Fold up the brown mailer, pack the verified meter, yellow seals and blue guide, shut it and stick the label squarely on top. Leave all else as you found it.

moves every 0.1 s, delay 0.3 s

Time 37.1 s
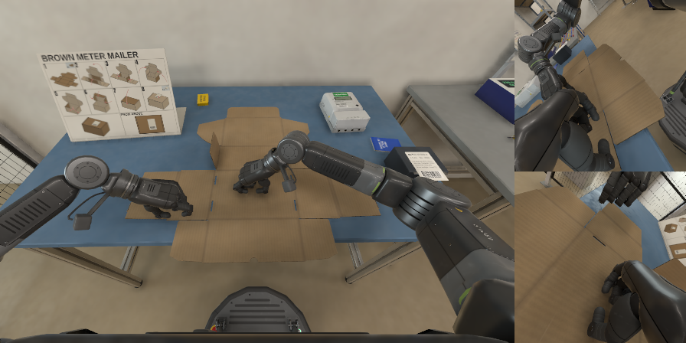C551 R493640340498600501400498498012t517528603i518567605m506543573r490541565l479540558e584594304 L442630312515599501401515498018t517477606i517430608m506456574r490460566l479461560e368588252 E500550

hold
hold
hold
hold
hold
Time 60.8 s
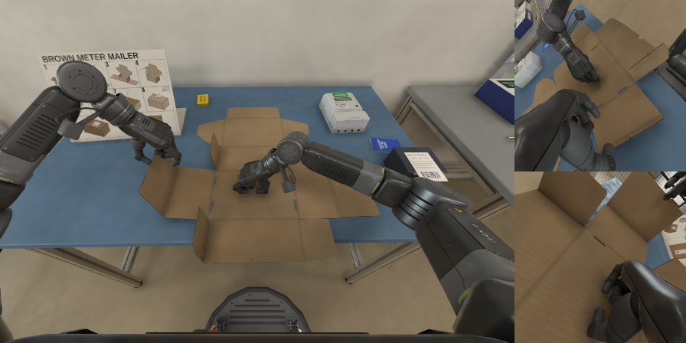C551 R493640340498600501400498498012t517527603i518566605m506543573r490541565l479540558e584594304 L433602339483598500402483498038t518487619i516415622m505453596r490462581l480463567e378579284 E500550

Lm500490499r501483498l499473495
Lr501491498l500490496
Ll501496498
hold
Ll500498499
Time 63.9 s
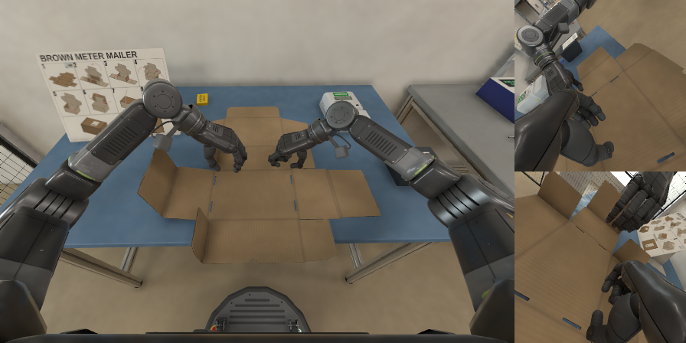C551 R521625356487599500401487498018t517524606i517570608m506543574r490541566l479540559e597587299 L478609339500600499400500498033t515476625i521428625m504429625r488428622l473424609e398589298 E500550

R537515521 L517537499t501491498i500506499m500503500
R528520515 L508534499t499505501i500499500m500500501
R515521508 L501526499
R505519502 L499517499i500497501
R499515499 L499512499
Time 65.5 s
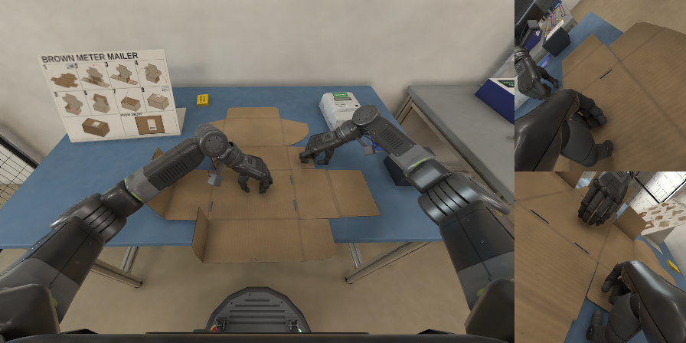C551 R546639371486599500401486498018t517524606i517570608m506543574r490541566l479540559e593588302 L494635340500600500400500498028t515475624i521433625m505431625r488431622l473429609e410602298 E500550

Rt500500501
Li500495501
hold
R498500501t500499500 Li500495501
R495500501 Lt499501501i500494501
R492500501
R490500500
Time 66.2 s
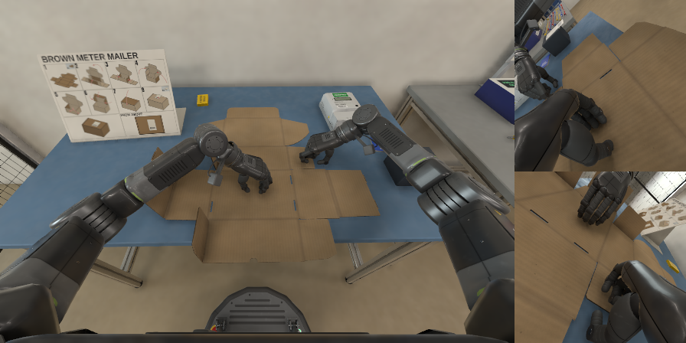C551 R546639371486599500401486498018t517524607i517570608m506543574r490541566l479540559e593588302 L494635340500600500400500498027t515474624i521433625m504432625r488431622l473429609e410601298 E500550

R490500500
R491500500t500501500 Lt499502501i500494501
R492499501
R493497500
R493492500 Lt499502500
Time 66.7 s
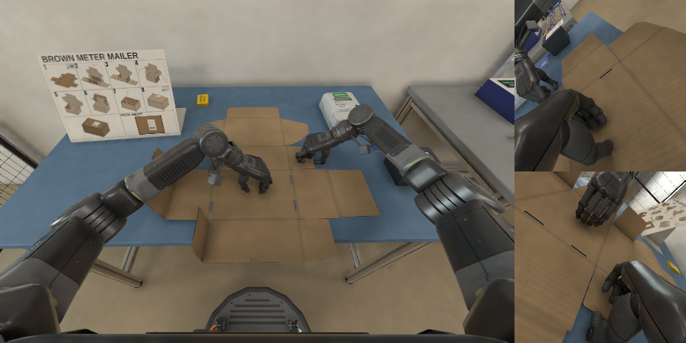C551 R542639371486599500401486499019t517522607i517570608m506543574r490541566l479540559e592588302 L494635340500600500400500498027t515474625i521432625m504432625r488431622l473429609e410601298 E500550

R493486500t500504499 Lt499501500
R492482501t501504498
R490480500500499502500t501505497
R487480500500499503500t500507497
R483478500500499505500t500507497e501494502 Lt499500500
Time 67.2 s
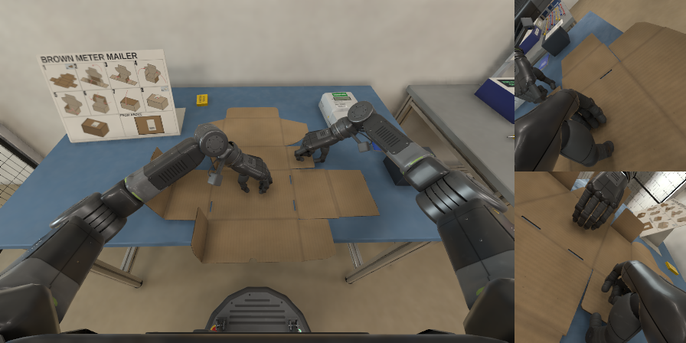C551 R541636371486599500401486499021t517520608i517570608m506543574r490541566l479540559e592587302 L494635340499600500400499498029t515476625i521432625m504432625r488431622l473429609e410601298 E500550

R477476500500500508500t500508497
R471475499499500513500
R464479499499499516500t499509497 Lt499499500i500494501
R458486499499499518500 Lt500497500i500499501
R455495500499499519500 Lt501493499i500503500m500502500
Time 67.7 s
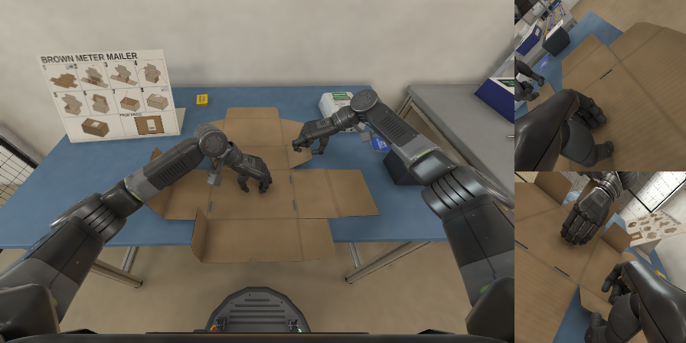C551 R536624372479598501402479499020t517521605i517570608m506543574r490541566l479540559e593584303 L494635341500600500400500498029t515476624i521432625m504432625r488431622l473429609e409601298 E500550

R456504500499500519500 Lt501489498i500506499m500503499
R459513500499500516500t501497503 Lt501488497i500507498
R461521500t501496504e477517501 Lt501490498i500506499
R468530500t501495504e478512502 Lt500492498
R477538500t500495503e479512501 Lt500494499i500501500m500499500
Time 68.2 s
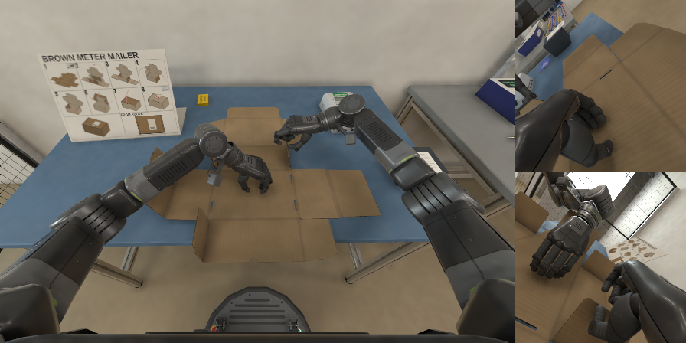C551 R516619371451587499413451498012t516530603i517570608m506543574r490541566l479540559e587591304 L495634340501600500400501498027t515474624i521431625m504434625r488431622l473429609e410602297 E500550

R487534500t500496502 Lt500495499
R495519500t500496502 Lt500495500
R502496501t500497501 Lt500494499
R508479500 Lt500492499i500501500m500501500
R515461501500500500500
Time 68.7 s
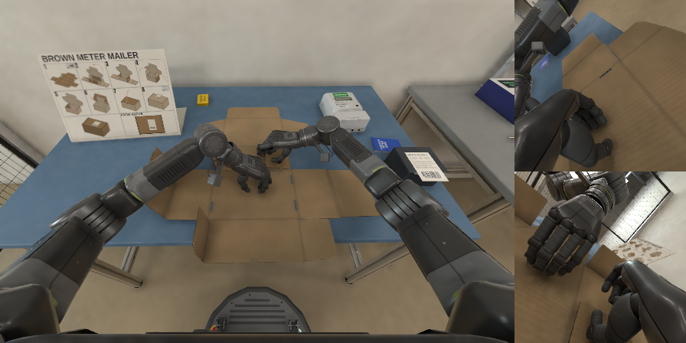C551 R504632371447585499415447498017t518524607i517570608m506543574r490541566l479540559e577598304 L494635341500600500400500498023t516473623i521435624m504434624r488431622l473429609e410602298 E500550

R521453501500500498500t499499500
R526458499500500494500t500500499e526476501
R531465495500500490500t500501499 Lt500493499
R537476486500500487500 Lt500494499m500499500
R540491472500500487500t500501499 Lt500495500i500500501
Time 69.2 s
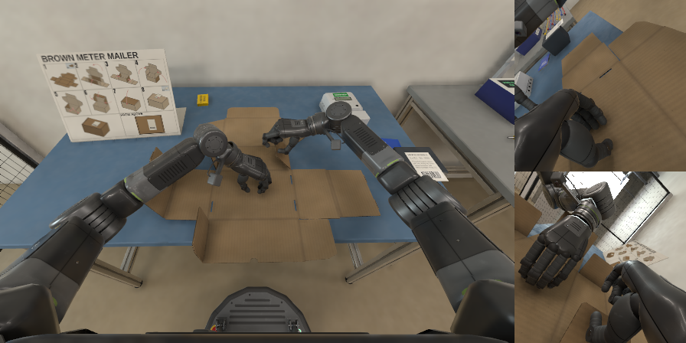C551 R510619371449586499414449498020t517522608i517570608m506543574r490541566l479540559e582594304 L494635340500600500400500498023t516473623i521436624m504435624r488431622l473429609e410601298 E500550

R540503461500500489500
R538509455500500490500
R533512452499499491500e542496462 Li500499500
R526516450499499492500e538495461 Lt500496500m500499501
R520520448499499494500e535495459 Lt500497500i500497501
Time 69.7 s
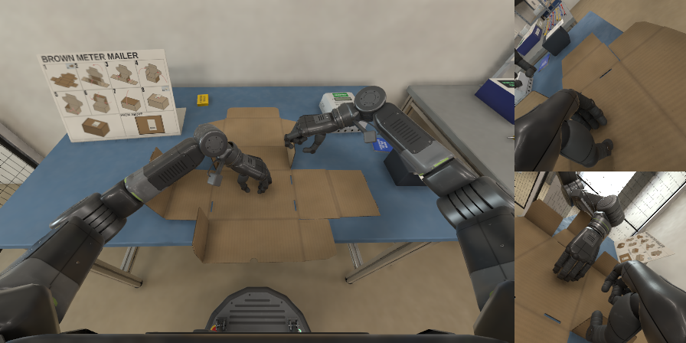C551 R528613359467595500405467498018t517523606i517570608m506543574r490541566l479540559e600586298 L494635340500600500400500498023t516473624i521436624m504434624r488431622l473429609e410601298 E500550

R517521447500500495500 Lt500498500
R516522446499500495500
R515521446499500495500 Lt500499501i500497501
R514523449499500495500 Li500496501
R513524454500500496500 Lt500500501m500498501
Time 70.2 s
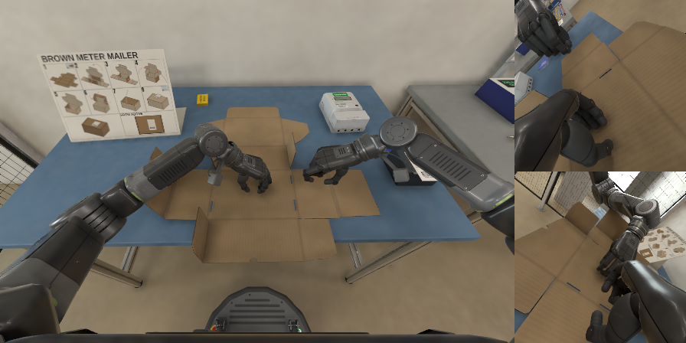C551 R540621334479598501402479498018t517523606i517570608m506543574r490541566l479540559e618584279 L494635340500600500400500498023t515474624i521436624m504434625r488431622l473429609e410601298 E500550

R510527466500499497500
R505527482
R501524495499500499500
R500517501
R499510502
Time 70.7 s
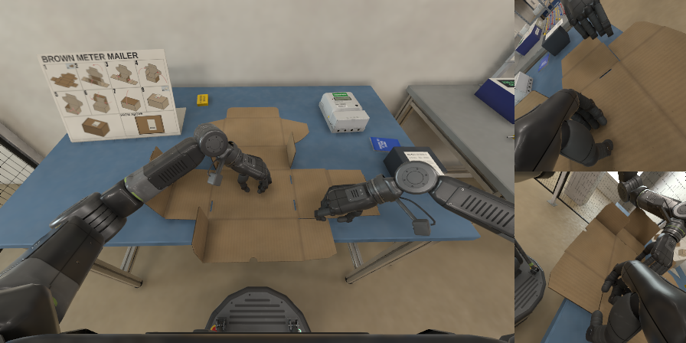C551 R547633312486599501401486498018t517523606i517570608m506543574r490541566l479540559e628578261 L494635341499600500400499498024t515474624i521436625m504433625r488431622l473429609e410601298 E500550

hold
hold
hold
hold
R500500502t500501501
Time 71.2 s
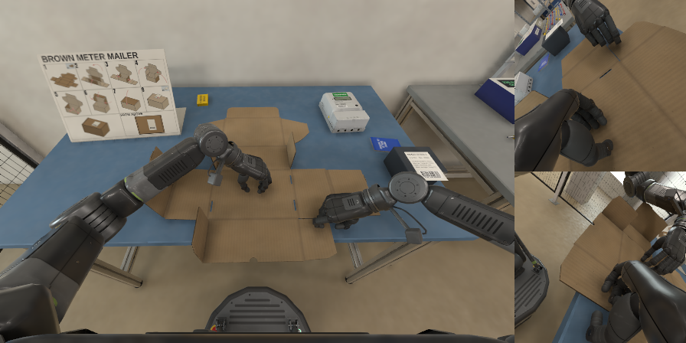C551 R547639311486599500401486498018t517524606i517570608m506543574r490541566l479540559e628580260 L494635341499600500400499498024t515474624i521436625m504433625r488431622l473429609e410601298 E500550

hold
hold
R499501502
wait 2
R497501502
R494501502
R492501501
R491501501
R491501501
R491501501
R491501501
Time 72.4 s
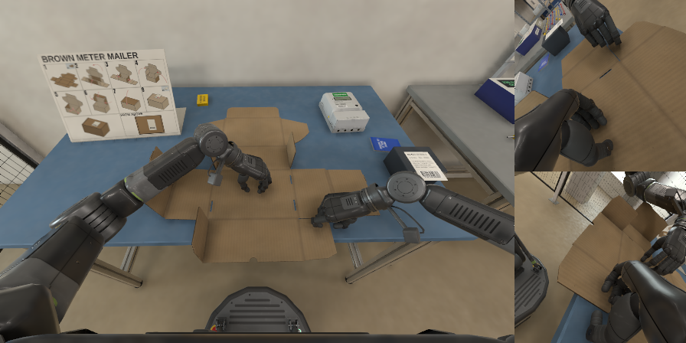C551 R546639312487599500401487498018t517524607i517570608m506543574r490541566l479540559e627581261 L494635341499600500400499498024t515474624i521436625m504433625r488431622l473429609e410601298 E500550

R492500501
R492499501t500502499
R493496501
R493490501t500504498
R493484500t500505497
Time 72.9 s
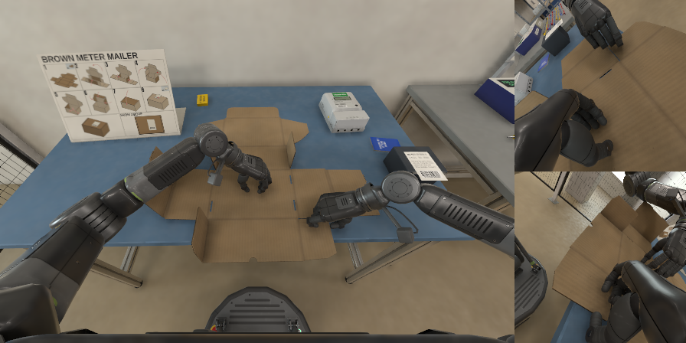C551 R543639312487599500401487498020t517521608i517570608m506543574r490541566l479540559e626582262 L494635341499600500400499498025t515474624i521436625m504433625r488431622l473429609e410601298 E500550

R491481500500500502500t500506497e501493503
R489481500500500503500t499507496
R485479500500499505500t500508496
R480478500499499507500
R473476500499499511500t500509497
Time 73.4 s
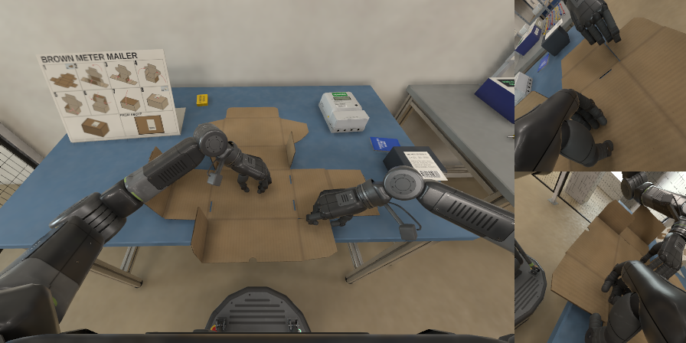C551 R542634312486599500401486499022t517520608i517570608m506543574r490541566l479540559e626581263 L494635341499600500400499498025t515475624i521436625m504433625r488431622l473429609e409601298 E500550

R467477500499500514500t499509498
R459482500499500518500t499509498
R456491500499499519500t500506500
R455500501499499520500t500501502
R457508501499500518500t500497504
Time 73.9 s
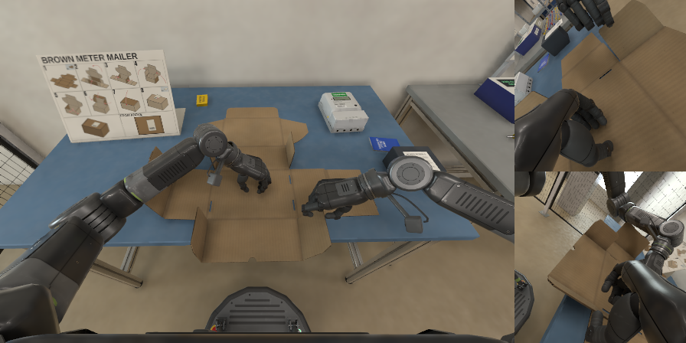C551 R533622312474596501404474498018t517524604i517570608m506543574r490541566l479540559e626580265 L493635341499600501400499498025t515475624i521436625m504433625r488431622l473429609e409601298 E500550

R459516500499500513500t500496503e480530510
R464525501t500496503
R472533501t501495502
R480537501t501496502
R490527501t501496501
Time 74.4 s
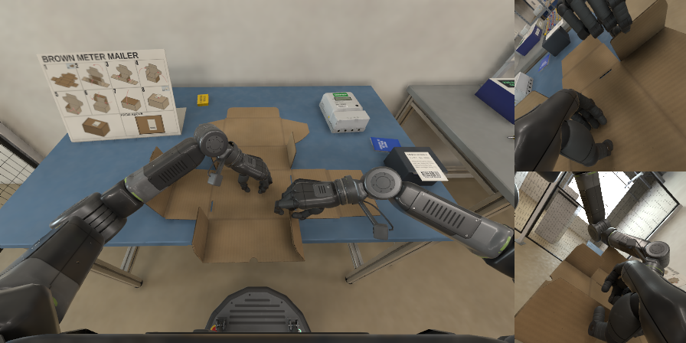C551 R513621311448585499415448498013t516529605i517570608m506543574r490541566l479540559e619593268 L494634341500600500400500498025t515474624i521435625m504432625r488431622l473429609e410601298 E500550

R497510501
R504489501t500497501
R509471501
R516457502500501500500
R521456502500500497500t500499500
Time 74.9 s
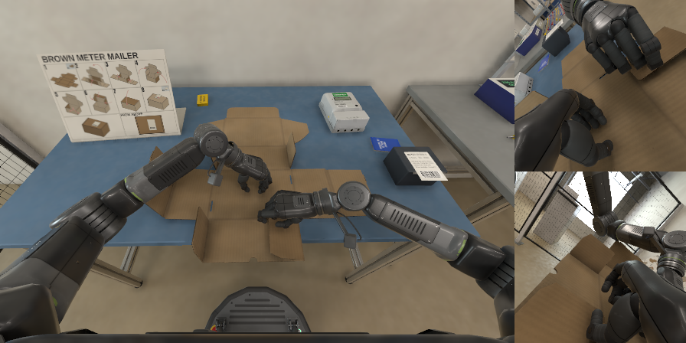C551 R505633311448585499415448498016t517526606i517570608m506543574r490541566l479540559e613601271 L494635341500600501400500498025t515474624i521435625m504433625r488431622l473429609e410601298 E500550

R527460503500500492500t500500499e519465501
R533466506500500488500t500502499e518463500
R542479513499500488500e516469495
R548492520499500491500e513477490
R552499525500500492500
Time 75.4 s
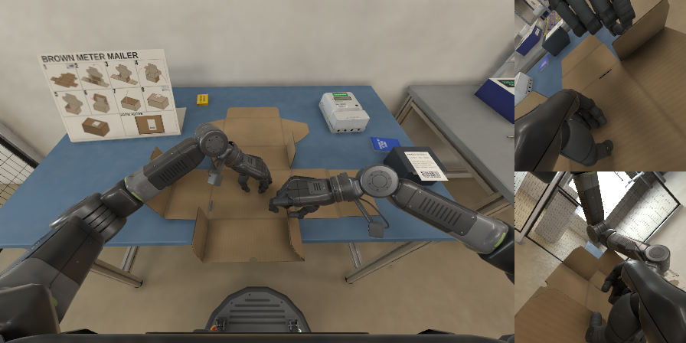C551 R513616311451587500413451498020t517522607i517570608m506543574r490541566l479540559e620590270 L494634341500600500400500498025t515474624i521435625m504433625r488431622l473429609e410601298 E500550

R552501525500499492500
R552502526500500492500
R552505526500500492500
R550510526500500493500
R549516525499500493500
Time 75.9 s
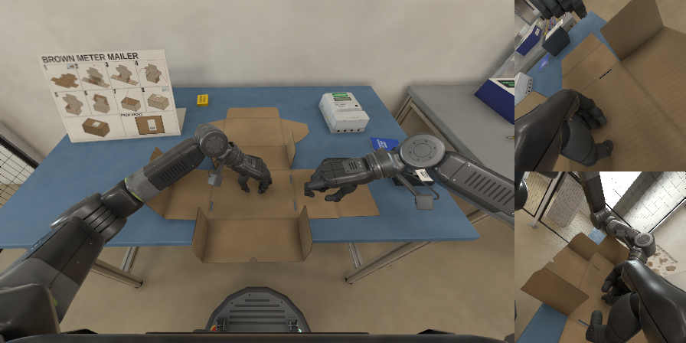C551 R537611320466594500406466498018t517524607i517570608m506543574r490541566l479540559e626578267 L494635341499600500400499498025t515474624i521435625m504433625r488431622l473429609e410601298 E500550

R547522524499500494500
R546525524500500494500
R546528524500500494500
R544528523500500494500e495504511
R540529521500500495500 Le497503497
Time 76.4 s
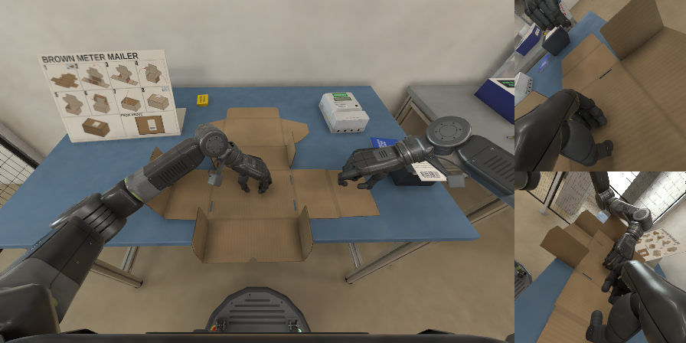C551 R562617331477597500403477498018t517524607i517570608m506543574r490541566l479540559e627577266 L494635341499600500400499498025t515474624i521435625m504433625r488431622l473429609e410601298 E500550

R533530518500500495500
R520530511
R508527505
R501520502
R499512501
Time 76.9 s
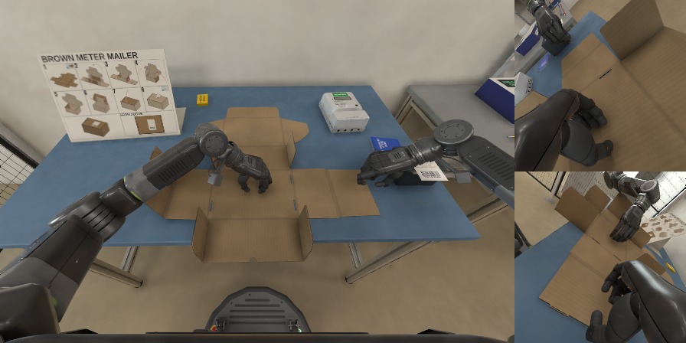C551 R583631341484599500401484498018t517524607i517570608m506543574r490541566l479540559e624580271 L494634340499600500400499498025t515474624i521435625m504433625r488431622l473429609e409601298 E500550

R499505501
R499502501
hold
hold
R495501501
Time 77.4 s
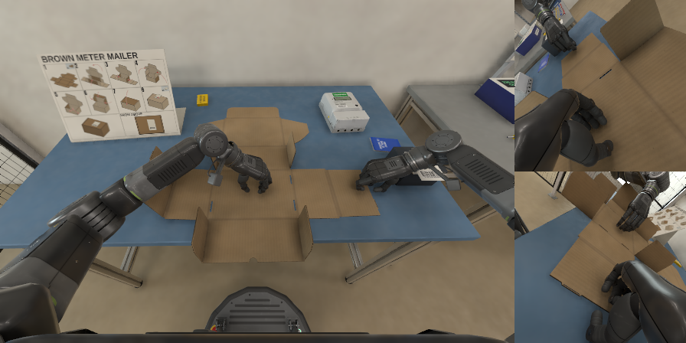C551 R585639342486599500401486498018t517524606i517570608m506543574r490541566l479540559e622583272 L494635341499600500400499498025t515474624i521435625m504433625r488431622l473429609e409601298 E500550

R492501501
R489501501
R488501501
R488501501
R489501501
R491499501
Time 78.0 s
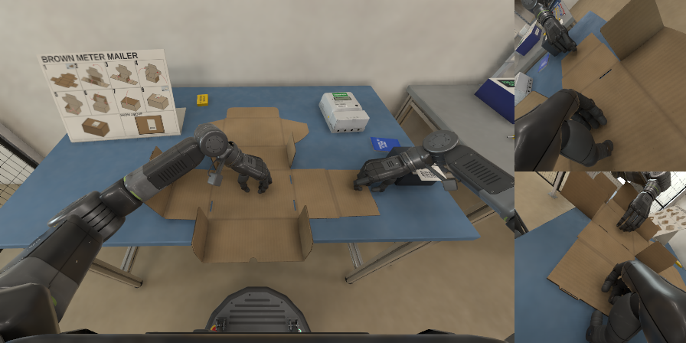C551 R583639342486599500401486498018t517523606i517570608m506543574r490541566l479540559e622583272 L494635341499600500400499498025t515474624i521435625m504433625r488431622l473429609e409601298 E500550

R492495500t500503500
R492489500t500504499
R492481501t500506498
R490475501t500507497
R487472501500499502500t500508496
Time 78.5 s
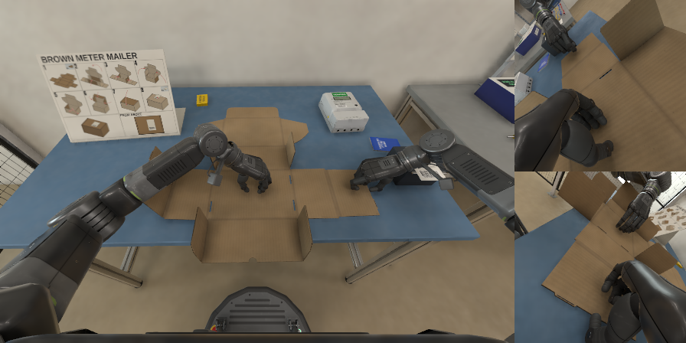C551 R580638342487599500401487499022t517520609i517570608m506543574r490541566l479540559e621583272 L494634340499600500400499498026t515475624i521435625m504433625r488431622l473429609e409600298 E500550

R482469500500499504500t500509496
R477468500500499507500t500510496
R471468500499499509500t500511496e500496503
R466471501499499511500e499498504
R461476501499499513500t500509499
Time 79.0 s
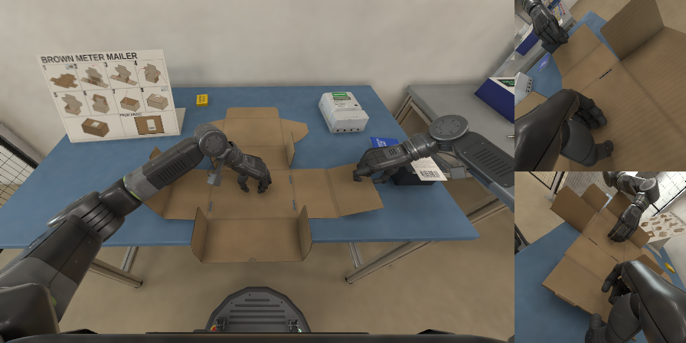C551 R577626342484599500401484498022t517519607i517570608m506543574r490541566l479540559e622580272 L493635341499600500400499498026t515475624i521435625m504433625r488431622l473429609e408601298 E500550

R459482501499500514500
R458489500499500514500t500503502
R460494500499500512500t500499503
R470500501499500504500t500497504
R483505502499500495500t501494504
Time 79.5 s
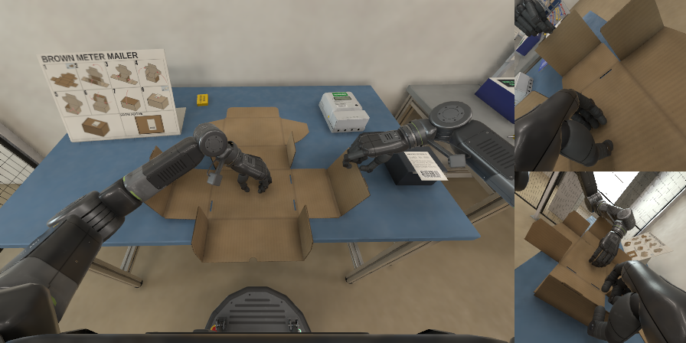C551 R562611342466594500406466498011t517530602i517570608m506543574r490541566l479540559e623579274 L494634341500600501400500498026t515474624i521434625m504432625r488431622l473429609e409601298 E500550

R493506502500500493500t501493504
Rt500494502
hold
Rt500497501
Rt500499500
